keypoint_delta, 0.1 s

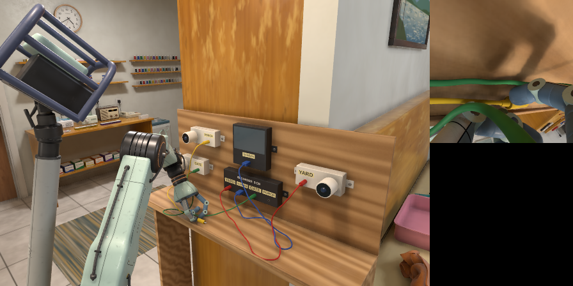R -81 552 918, 40 82 -41, 66 -57 -48, 26, tips 0 29 102, 15 9 132, -15 9 132. Base. Camera 1393, -1 27 96, 100 3 0

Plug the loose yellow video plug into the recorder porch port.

R500500500t500500500i500500500m500500500 B500500500
